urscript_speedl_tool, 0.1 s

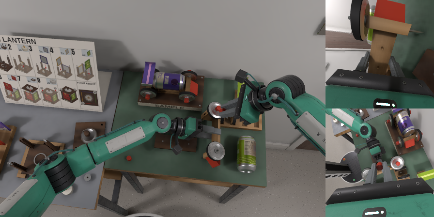R 155 793 356, -57 81 13, 29 6 95, 17. L 145 986 350, 94 34 -8, -34 94 3, 51. Camera 1046, -4 91 42, 100 4 0

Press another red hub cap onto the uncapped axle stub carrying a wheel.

speedl(in_tool([-0.168, -0.114, -0.019, 0.16, 0.19, -0.45]), a=5) # right
rq_move(255) # right
speedl(in_tool([0.000, 0.000, -0.001, 0.00, 0.00, 0.00]), a=5) # left
rq_move(159) # left
